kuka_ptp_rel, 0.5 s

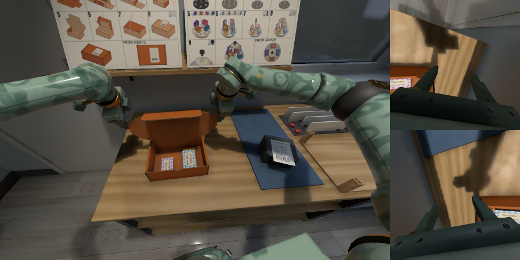R joints 98 45 -85 105 -146 101 126, 587 -223 189, 42 -6 -91, -90 10 -42, 76. L joints 107 32 -97 91 99 -85 -10, 634 144 192, 42 -3 -91, 90 -12 42, 75. Torso joints 254. Base. Head -14 46. Camera 180 -20 530, 67 -17 -72, -25 -97 0

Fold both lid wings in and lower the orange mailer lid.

R: PTP_REL {A1 1.17, A2 0.11, A3 -0.93, A4 4.51, A5 3.30, A6 2.82, A7 2.66}
L: PTP_REL {A1 1.28, A2 0.82, A3 -0.81, A4 5.54, A5 4.84, A6 -2.95, A7 4.62}
